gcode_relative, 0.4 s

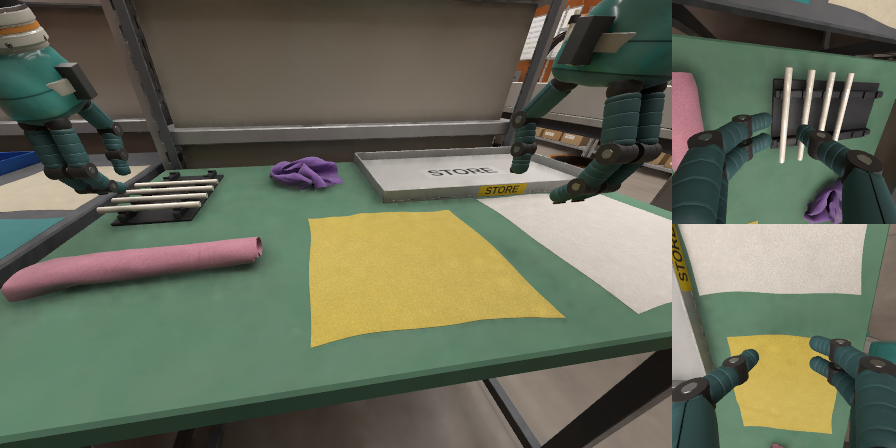R 418 -285 109, 9 0 -100, -100 -1 -9, 50, tips 0 -34 145, 12 33 147, -12 34 147. L 560 244 86, 30 0 -95, 95 1 30, 24, tips 0 21 145, 12 -20 147, -12 -20 146. Base. Head -9 31. Camera 197 -15 201, 84 -13 -52, -15 -99 0

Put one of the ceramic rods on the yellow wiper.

M100 (base) 0.0 -14.9 0.0
